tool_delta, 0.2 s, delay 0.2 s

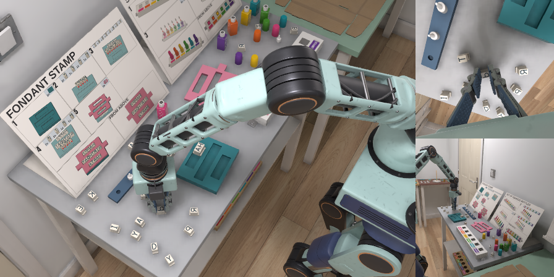R -120 1124 527, 0 100 0, 99 0 13, 18. Base. Camera 1156, 0 84 54, 100 0 0

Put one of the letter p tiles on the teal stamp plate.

R501500489500500500494 B500500500
